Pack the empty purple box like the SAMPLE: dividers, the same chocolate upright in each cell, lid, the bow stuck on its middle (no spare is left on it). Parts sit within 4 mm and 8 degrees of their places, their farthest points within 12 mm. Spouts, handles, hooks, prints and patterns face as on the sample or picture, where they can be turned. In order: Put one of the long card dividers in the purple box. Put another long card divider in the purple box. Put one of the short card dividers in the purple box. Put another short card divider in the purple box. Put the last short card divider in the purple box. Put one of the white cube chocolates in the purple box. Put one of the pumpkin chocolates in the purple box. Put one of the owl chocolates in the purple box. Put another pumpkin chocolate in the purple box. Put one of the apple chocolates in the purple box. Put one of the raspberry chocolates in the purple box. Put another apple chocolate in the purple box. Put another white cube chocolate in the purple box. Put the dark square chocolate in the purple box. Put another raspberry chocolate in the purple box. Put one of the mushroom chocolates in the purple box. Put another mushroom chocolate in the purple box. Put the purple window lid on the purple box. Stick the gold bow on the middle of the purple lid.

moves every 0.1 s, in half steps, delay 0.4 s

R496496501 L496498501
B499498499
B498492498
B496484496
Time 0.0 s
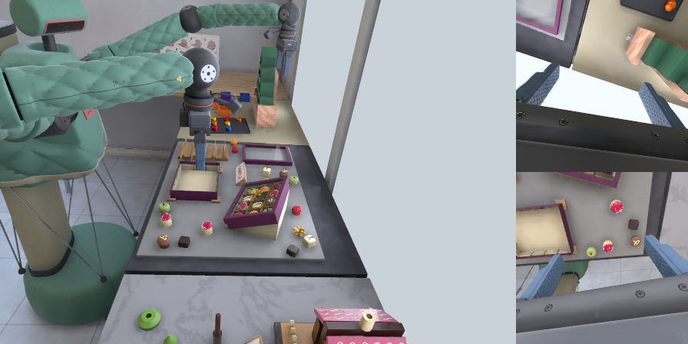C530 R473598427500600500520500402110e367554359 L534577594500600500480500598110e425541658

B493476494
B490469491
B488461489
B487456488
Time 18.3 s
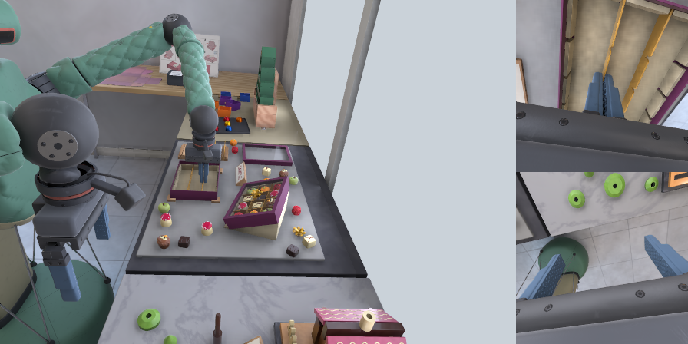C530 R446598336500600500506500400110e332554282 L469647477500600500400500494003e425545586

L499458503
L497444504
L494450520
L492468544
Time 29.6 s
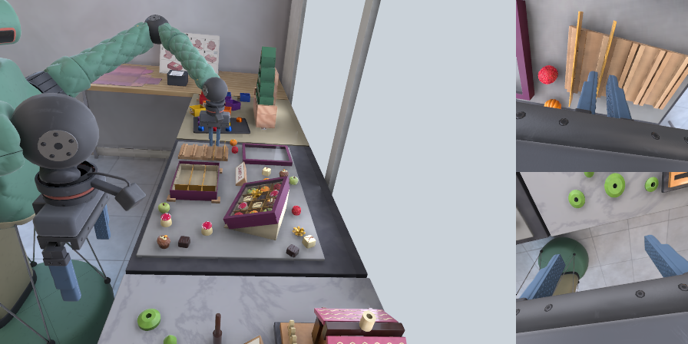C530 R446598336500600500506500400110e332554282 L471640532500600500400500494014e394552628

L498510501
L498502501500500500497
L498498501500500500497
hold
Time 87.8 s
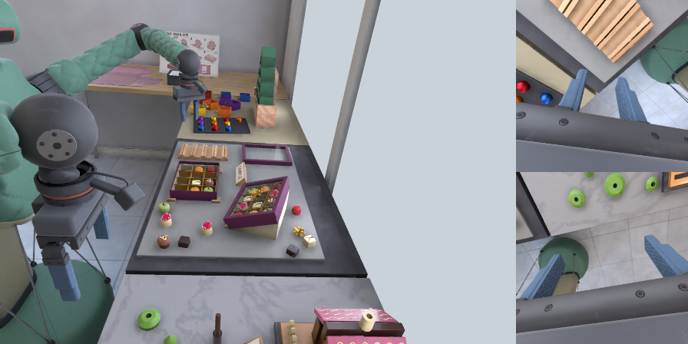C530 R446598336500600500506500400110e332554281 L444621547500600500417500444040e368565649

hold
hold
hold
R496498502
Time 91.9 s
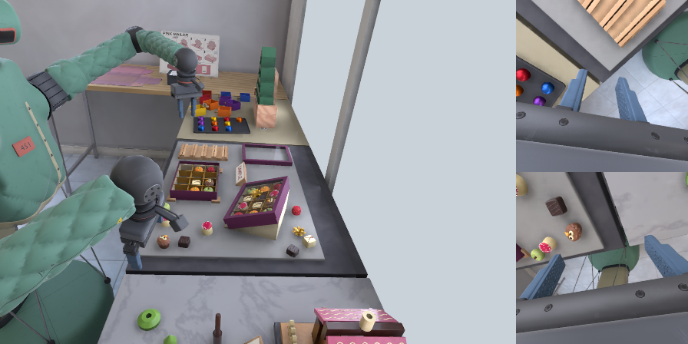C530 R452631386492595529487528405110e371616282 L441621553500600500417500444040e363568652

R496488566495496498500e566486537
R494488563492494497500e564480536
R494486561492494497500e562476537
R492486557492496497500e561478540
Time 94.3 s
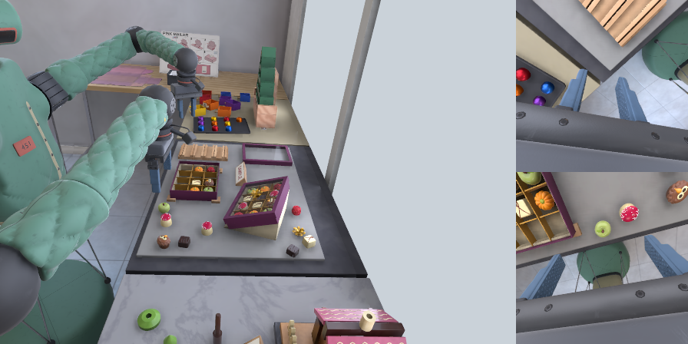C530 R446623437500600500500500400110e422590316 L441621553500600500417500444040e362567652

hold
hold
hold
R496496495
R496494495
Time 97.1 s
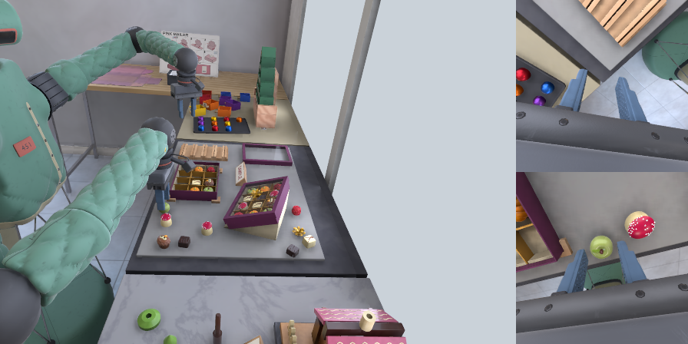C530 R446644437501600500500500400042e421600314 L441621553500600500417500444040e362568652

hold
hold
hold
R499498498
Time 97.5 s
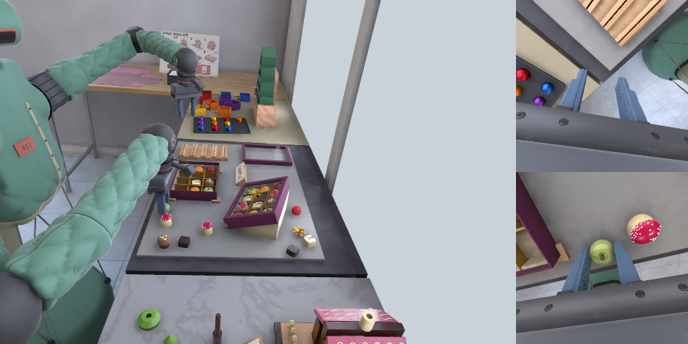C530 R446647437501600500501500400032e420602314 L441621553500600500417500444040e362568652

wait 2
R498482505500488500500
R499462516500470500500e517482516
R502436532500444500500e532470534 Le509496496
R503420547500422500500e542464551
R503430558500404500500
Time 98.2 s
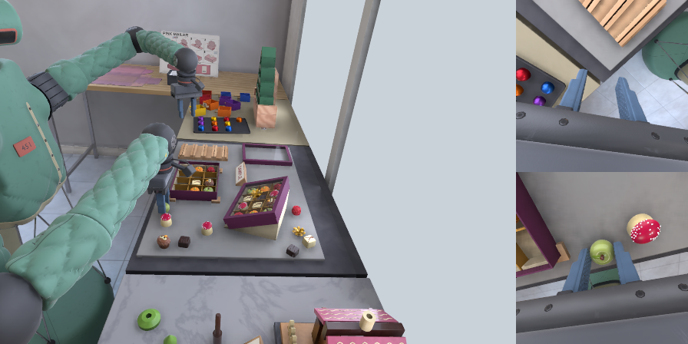C530 R446647437501600500501499400032e421602314 L441621553500600500417500444040e362568652

R503454563500396500500
R505480562500394500500
R504492560500392500500e545512563
R504498560500394500500e543510566
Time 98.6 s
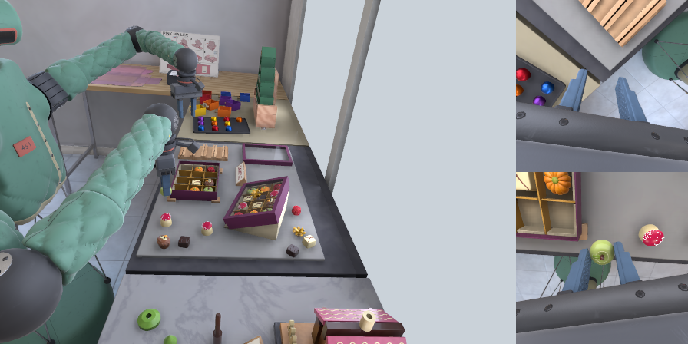C530 R447634445501600500544499410032e426596320 L441621553500600500417500444040e362567652

R503498563500392500500e542510569
R503500563500392500500e540518570
R506496564500392500500e537514564
R503500563500392500500
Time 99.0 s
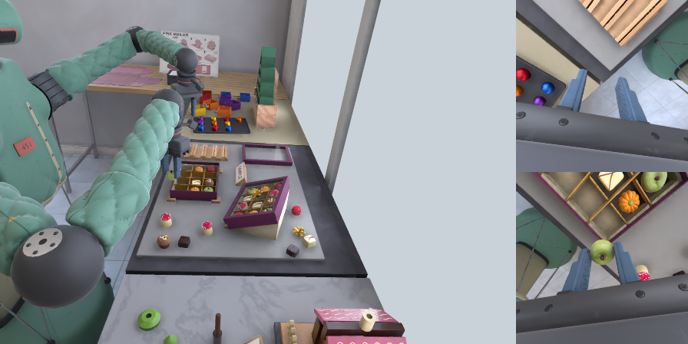C530 R448630458500600500594500465032e435595333 L441621553500600500417500444040e362567652

R502506561499392498500
R504512560502392499500
R505516562500392500500
R503520558500398500500e524518559
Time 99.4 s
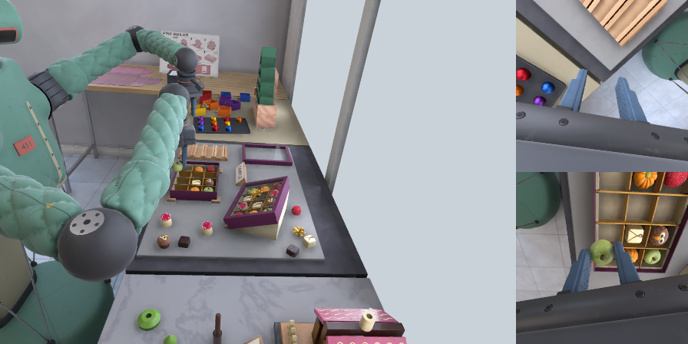C530 R449630471500600500591500541032e443597346 L441621553500600500417500444040e362567652

R503520552500408500500
R502514537502432499500
R500506524502454499500
hold
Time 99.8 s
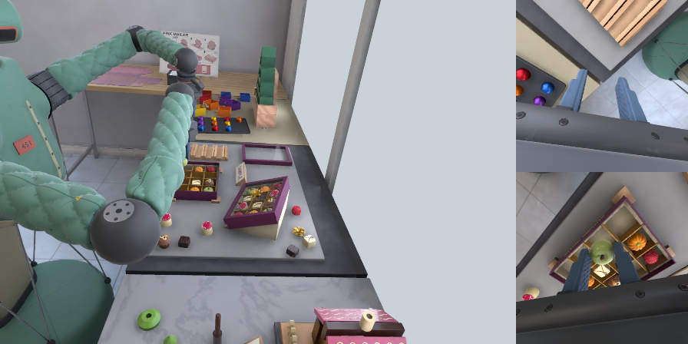C530 R450634484500600499538501592032e449601359 L441621553500600500417500444040e362566652

R498498501500494500500
hold
hold
R497510499502498499500
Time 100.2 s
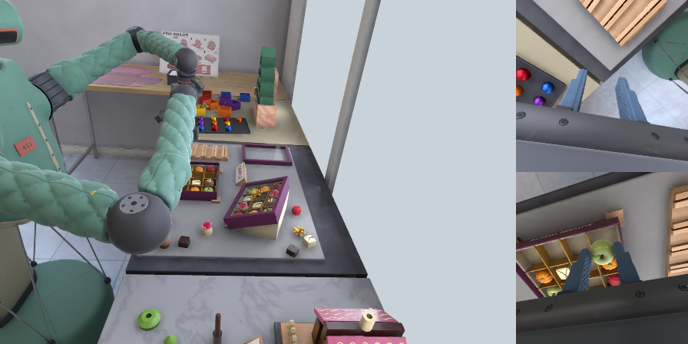C530 R451637492500600500495500600032e452603367 L441621553500600500417500444040e362567652

R497522499
R499530498
R499528498
R497520499
R497510499500500500503
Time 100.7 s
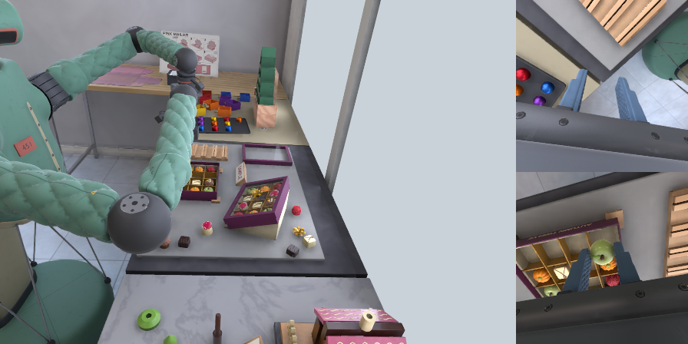C530 R451637492500600500494500600032e452603368 L441621553500600500417500444040e362567652

hold
hold
hold
hold
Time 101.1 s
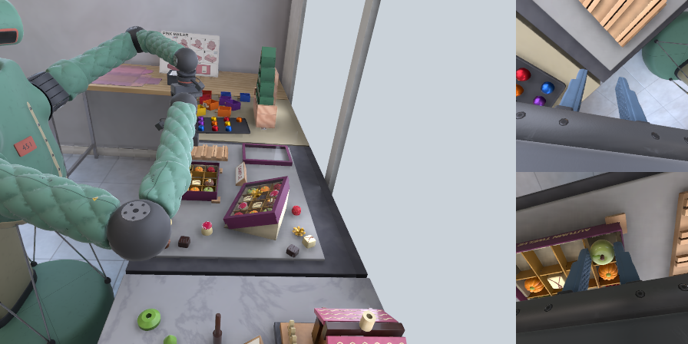C530 R451644492500600500493500600032e452607367 L441621553500600500417500444040e362567652

hold
R498494496
R499490494
R497478495
R500460496
R508430489500504500500
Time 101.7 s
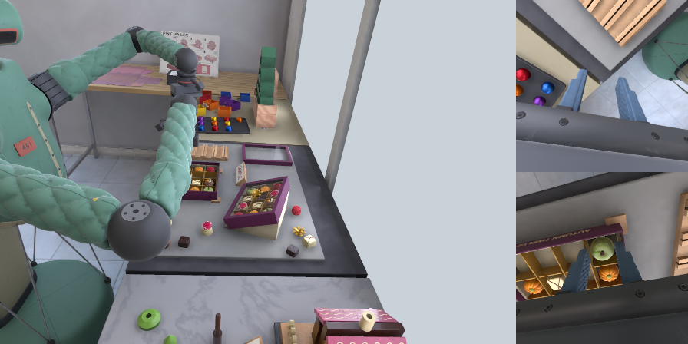C530 R451644492500600500493500600035e452607367 L441621553500600500417500444040e362567652

R523404478498508501500e497448490
R548398457499518503500
R573410439500526504500e483448455
R591440421501532506500e474442441
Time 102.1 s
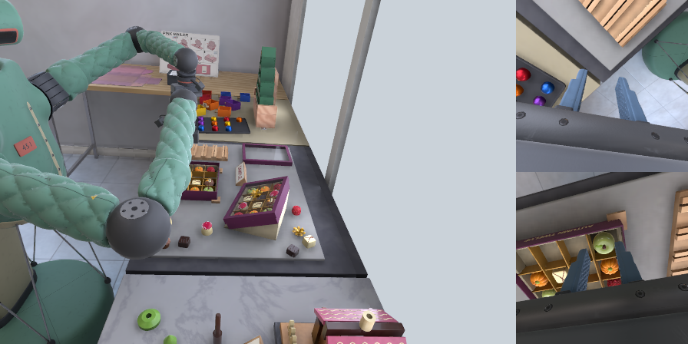C530 R452639491500600500493500600035e452605367 L441621553500600500417500444040e362567652

R597468416501532506500e472462438
R601488414503534505500e476494445
R602496416503534505500e481510456
R602496416502536504500e484508466
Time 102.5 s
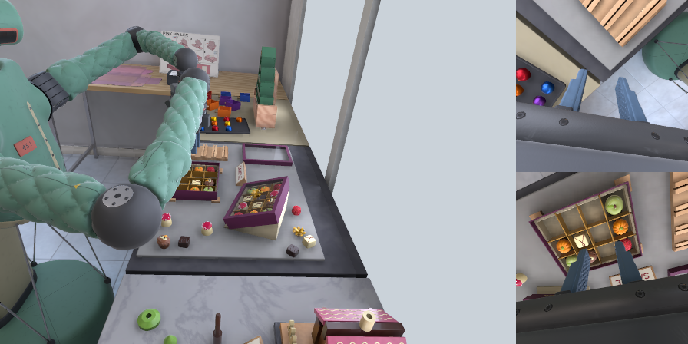C530 R463620482498600500507500600035e450594361 L441621553500600500417500444040e362567652

R602496416502536504500e488512475
R600496417503534505500e491512482
R602496416503534505500e494506487
R601498414502534504500e497506493
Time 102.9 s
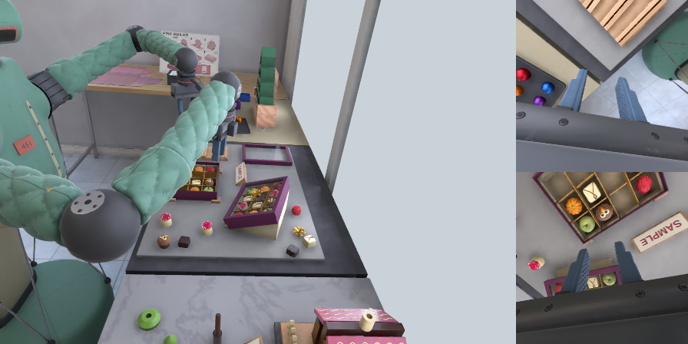C530 R484618464493600503531500595035e444589349 L441621553500600500417500444040e362566652

R600496417504534503500e499506498
R602496416504534503500e502504504
R604498415504536503500
R604508417504536503500
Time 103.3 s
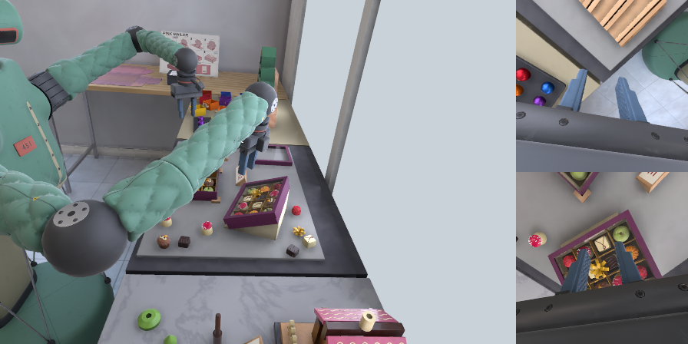C530 R506618447490599506554500584035e441590343 L441621553500600500417500444040e362567652

R600524421505534502500
R596550423505532502500e517522527
R583572432503528501500
R563588450503522501500
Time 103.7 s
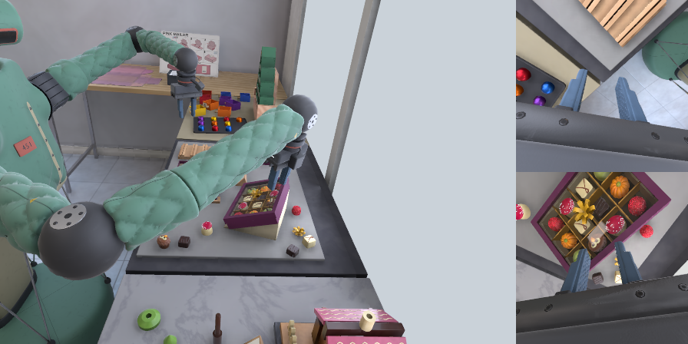C530 R528617430489599512573500568035e440590341 L441621553500600500417500444040e362567652

R539588470502514499500
R516566488
R504542494
R497516499
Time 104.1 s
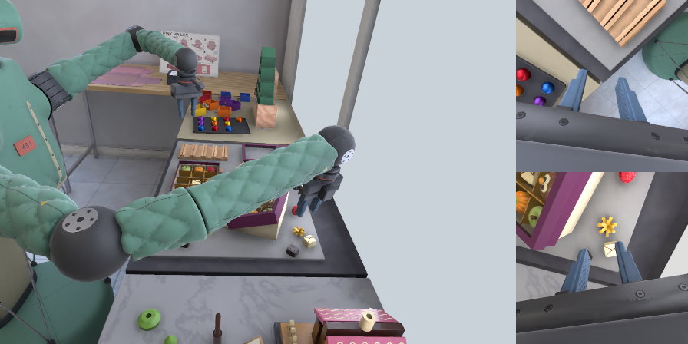C530 R547629415490598517586500550035e442594344 L441621553500600500417500444040e362567652

hold
R498498501
hold
hold
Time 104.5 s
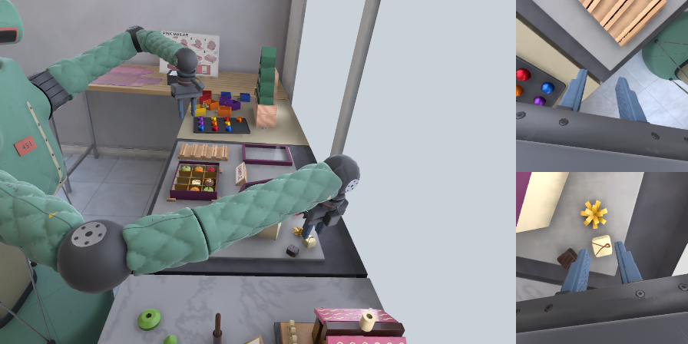C530 R550642412491598518588500547035e443601345 L441621553500600500417500444040e362567652

hold
R497498499491500495500
R497498499480500490500e508482516
R497496499473500486500
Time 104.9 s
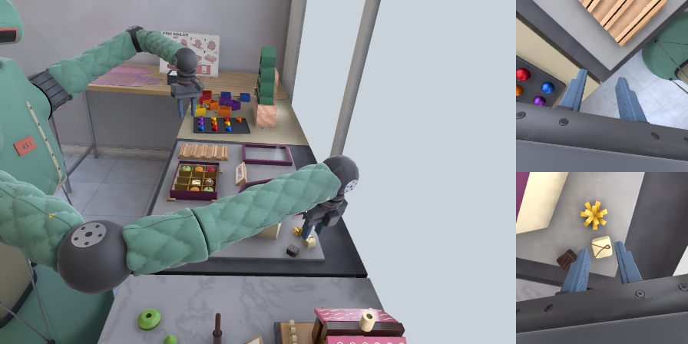C530 R550642413491598518588500547035e443602345 L441621553500600500417500444040e362567652

R497496499475500485500
R496506497485500492500
R499512498
R499518498
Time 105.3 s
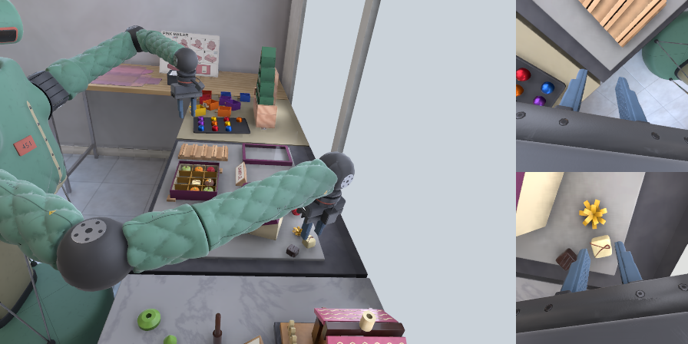C530 R550642413495599509588500547035e443600345 L441621553500600500417500444040e362567652

R497518499500500500500
R496510497
R497504499500500500492
hold
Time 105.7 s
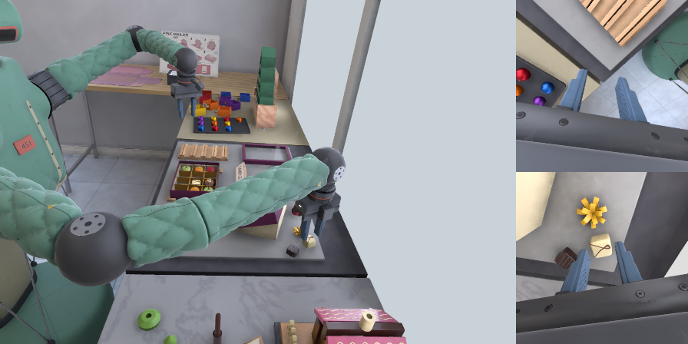C530 R550644413500600500588500547035e443597345 L441621553500600500417500444040e362567652

R497496499
hold
hold
hold
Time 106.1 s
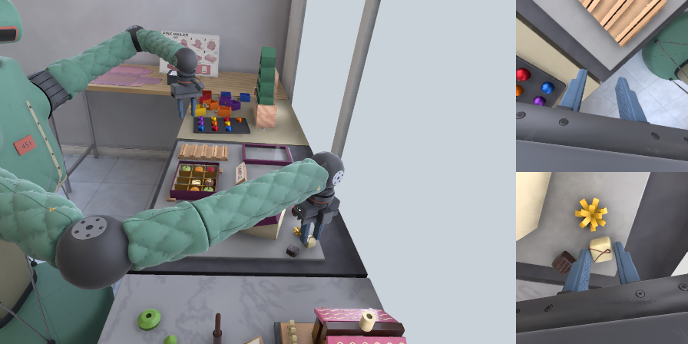C530 R550646413500600500588500547027e443599345 L441621553500600500417500444040e362567652

hold
hold
R499484498
R497464499
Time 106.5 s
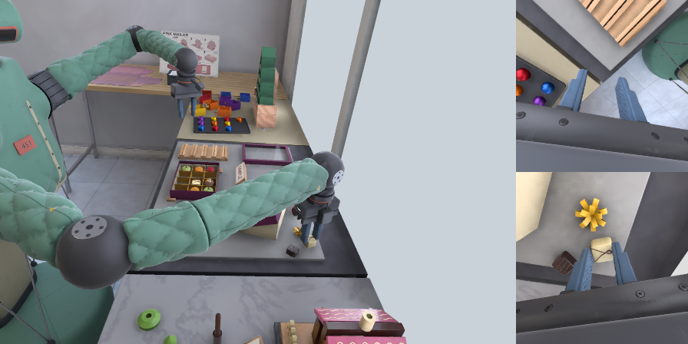C530 R550646413500600500588500547027e443599345 L441621553500600500417500444040e362567652

R487432506
R472404516500502500500e503460510
R452390530500506500500e497452504
R432390544500510500500
R418404555500510500500
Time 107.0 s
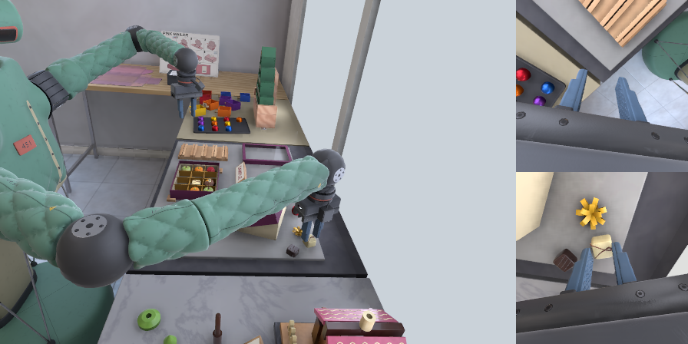C530 R550643413500600500588500547027e443598345 L441621553500600500417500444040e362567652

R407420565500512500500
R398448569501512502500e497482499
R392472571501514502500e496488497
R389488573501514502500
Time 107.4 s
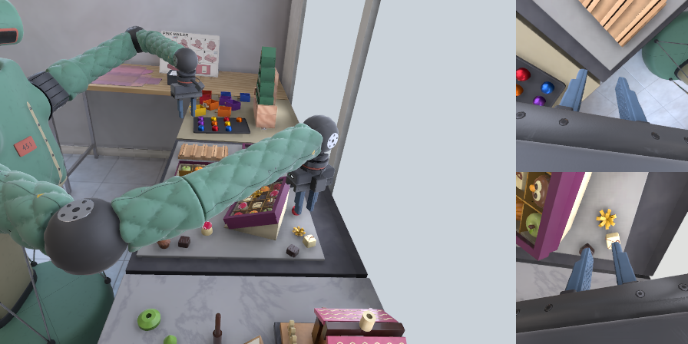C530 R541623419500600500590500543027e441588343 L441621553500600500417500444040e362567652

R388494576501514502500
R390498575501512502500
R387502578501514502500e510502517
R389508578501514502500e512500521
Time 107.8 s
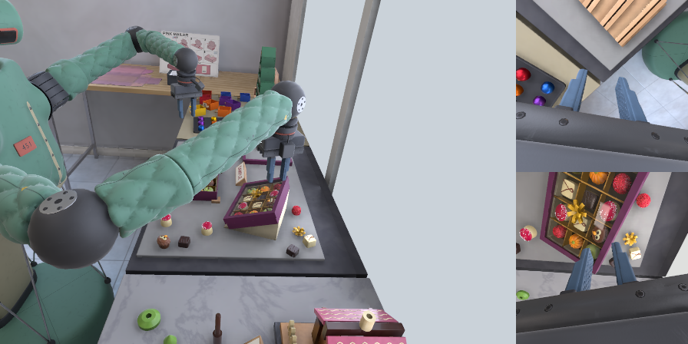C530 R521612433501600500593499536027e439583340 L441621553500600500417500444040e362567652

R390514575501514502500e515502526
R391532574501512502500
R395550572503512501500
R395566572503512501500
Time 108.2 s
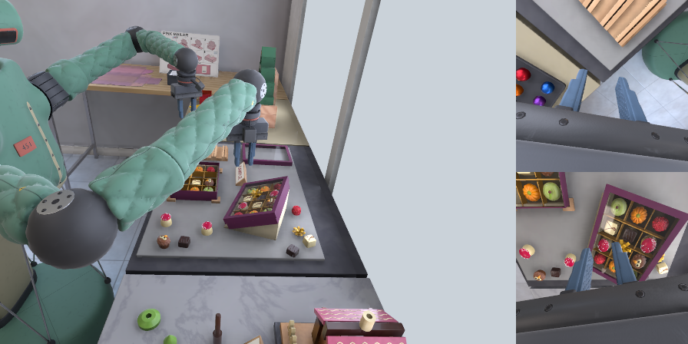C530 R499611448501600499596500526027e439583340 L441621553500600500417500444040e362567652

R400568565500512500500e524526542
R406568563501512502500
R413564559501512502500
R432550544501508502500
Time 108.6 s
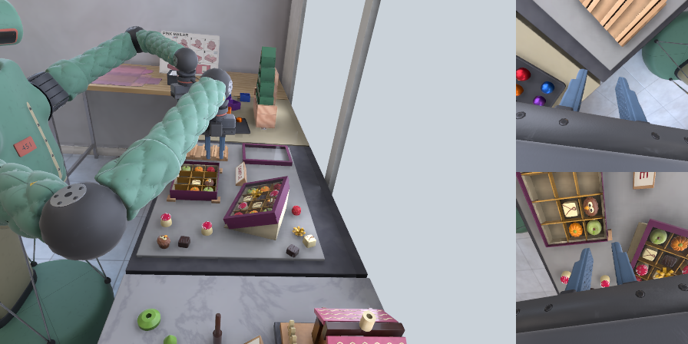C530 R477618464501600500599499517027e441584345 L441621553500600500417500444040e362567652

R456530528500504500500
R478512510
hold
hold
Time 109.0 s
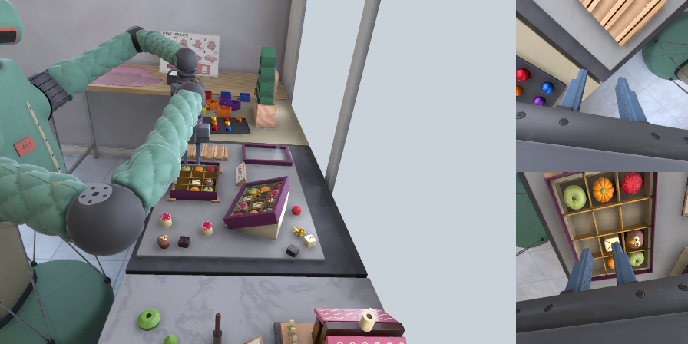C530 R458632477500600500600500508027e446589353 L441621553500600500417500444040e362567652

R499496498
hold
hold
R512480488500500500510
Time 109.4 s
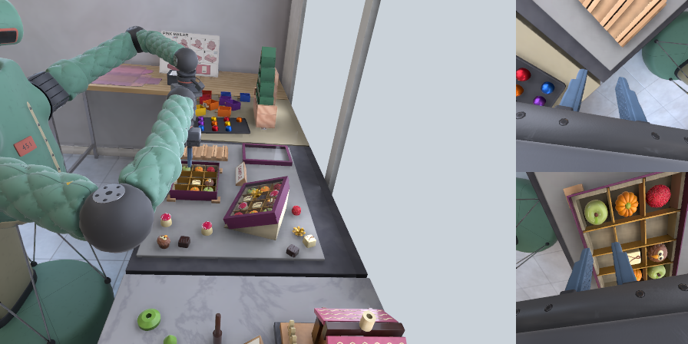C530 R452636481500600499600500507027e448591356 L441621553500600500417500444040e362567652

R531460476500498500500
R557432457502494499500e484472472
R577418443503492501500
R596424427500490500500
R607446422500488500500
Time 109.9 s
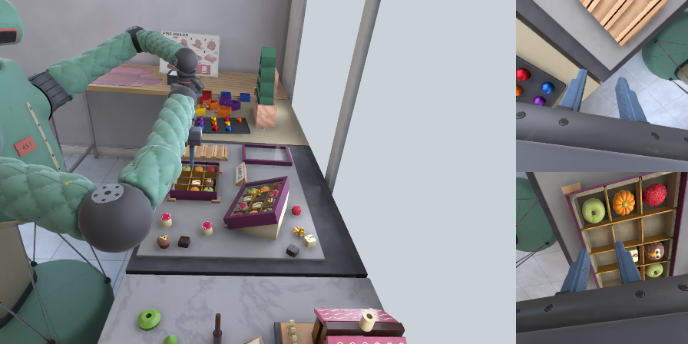C530 R454634480500600499600500507037e447590356 L441621553500600500417500444040e362567652

R616470418500488500500
R614490419500488500500e487510473
R615498416499488498500e491510480
R612498418499488498500e493510486
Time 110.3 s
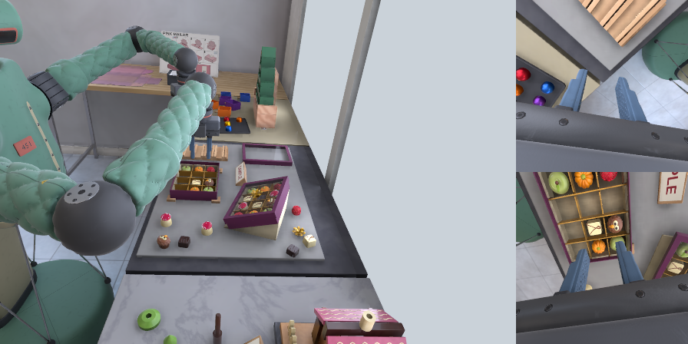C530 R471620468500600500599500513037e443585348 L441621553500600500417500444040e362567652

R612498418499488498500e497508493
R613498417499486498500
R614498419499486498500
R616500418499488498500
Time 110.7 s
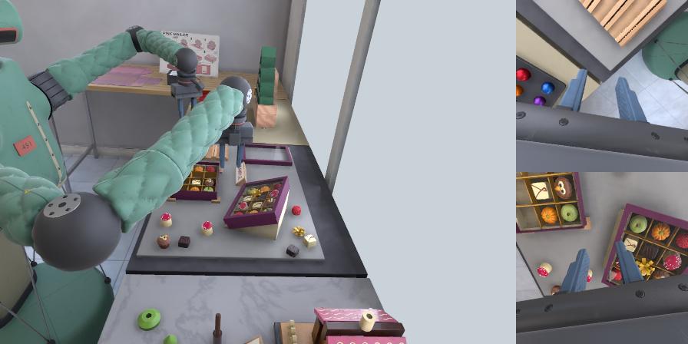C530 R495617452499600500598501522037e440585341 L441621553500600500417500444040e362567652

R612506420501488497500e517506525
R612518420501488497500e519506531
R606542425499488498500
R594568433499490498500
